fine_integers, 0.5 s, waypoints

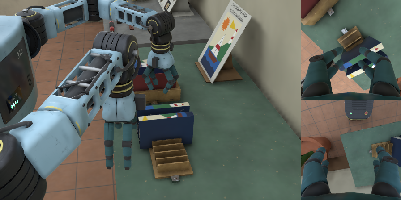R 392 -125 282, 0 0 -100, 0 100 0, 112, tips 19 -66 131, 19 66 131, -19 66 131, -19 -66 131. L 461 297 179, 0 1 -100, 91 -40 0, 36, tips 19 26 131, 19 -26 131, -19 -27 131, -19 26 131. Base. Camera 496 -691 764, -6 84 -55, 100 6 -2
39172,-12530,28229,-4,-31397,15,11170,1857,-6585,13116,1857,6569,13122,-1857,6569,13122,-1857,-6569,13122,46064,29652,17915,-26276,-17128,-41,3642,1864,2621,13112,1857,-2641,13085,-1857,-2686,13114,-1857,2640,13091,0,0,0

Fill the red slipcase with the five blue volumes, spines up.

39182,-12580,28246,-4,-31386,4,11170,1857,-6583,13117,1857,6567,13123,-1857,6567,13123,-1857,-6567,13123,48167,19429,15379,-31248,-3520,61,3690,1864,2686,13074,1857,-2714,13090,-1857,-2757,13108,-1857,2731,13083,14,-10,-3
